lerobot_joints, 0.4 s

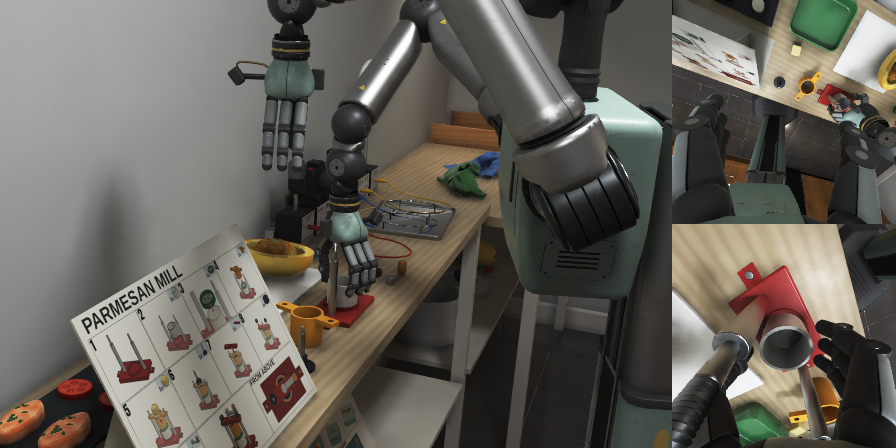R joints -44 134 20 129 -45 6 18, 395 -309 64, -2 3 -100, -74 67 4, 76, tips 0 -46 145, 23 44 146, 0 48 147, -23 43 146. L joints 149 -5 -123 84 -56 62 -88, 482 -63 376, 0 0 -100, 0 -100 0, 126, tips 0 76 145, 23 -74 147, 0 -74 147, -23 -74 147. Torso joints 752. Base. Camera 324 1318 697, 5 -95 -30, -100 -7 5
{"right_j1.pos": -43.7, "right_j2.pos": 133.8, "right_j3.pos": 19.6, "right_j4.pos": 129.5, "right_j5.pos": -45.4, "right_j6.pos": 6.4, "right_j7.pos": 18.3, "right_grip.pos": 60, "right_thumb_x.pos": 0.0, "right_thumb_y.pos": -45.7, "right_thumb_z.pos": 144.9, "right_index_x.pos": 23.0, "right_index_y.pos": 43.7, "right_index_z.pos": 146.3, "right_middle_x.pos": 0.0, "right_middle_y.pos": 47.6, "right_middle_z.pos": 146.7, "right_ring_x.pos": -23.0, "right_ring_y.pos": 43.1, "right_ring_z.pos": 146.0, "left_j1.pos": 149.1, "left_j2.pos": -5.5, "left_j3.pos": -123.0, "left_j4.pos": 84.3, "left_j5.pos": -55.8, "left_j6.pos": 62.2, "left_j7.pos": -88.5, "left_grip.pos": 100, "left_thumb_x.pos": 0.0, "left_thumb_y.pos": 75.8, "left_thumb_z.pos": 144.9, "left_index_x.pos": 23.0, "left_index_y.pos": -74.1, "left_index_z.pos": 146.5, "left_middle_x.pos": 0.0, "left_middle_y.pos": -74.1, "left_middle_z.pos": 146.5, "left_ring_x.pos": -23.0, "left_ring_y.pos": -74.1, "left_ring_z.pos": 146.5, "t1.pos": 751.8, "forward.pos": 0.0, "left.pos": 0.0, "turn_left.pos": 0.0}

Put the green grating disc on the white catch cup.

{"right_j1.pos": -39.3, "right_j2.pos": 133.3, "right_j3.pos": 19.5, "right_j4.pos": 130.8, "right_j5.pos": -47.4, "right_j6.pos": 9.4, "right_j7.pos": 18.8, "right_grip.pos": 63, "right_thumb_x.pos": 0.0, "right_thumb_y.pos": -49.8, "right_thumb_z.pos": 144.9, "right_index_x.pos": 23.0, "right_index_y.pos": 48.1, "right_index_z.pos": 146.3, "right_middle_x.pos": 0.0, "right_middle_y.pos": 47.4, "right_middle_z.pos": 146.5, "right_ring_x.pos": -23.0, "right_ring_y.pos": 47.5, "right_ring_z.pos": 146.0, "left_j1.pos": 149.2, "left_j2.pos": -5.4, "left_j3.pos": -123.0, "left_j4.pos": 84.5, "left_j5.pos": -55.8, "left_j6.pos": 62.1, "left_j7.pos": -88.4, "left_grip.pos": 100, "left_thumb_x.pos": 0.0, "left_thumb_y.pos": 75.8, "left_thumb_z.pos": 144.9, "left_index_x.pos": 23.0, "left_index_y.pos": -74.1, "left_index_z.pos": 146.5, "left_middle_x.pos": 0.0, "left_middle_y.pos": -74.1, "left_middle_z.pos": 146.5, "left_ring_x.pos": -23.0, "left_ring_y.pos": -74.1, "left_ring_z.pos": 146.5, "t1.pos": 751.8, "forward.pos": 0.0, "left.pos": 0.2, "turn_left.pos": 0.0}
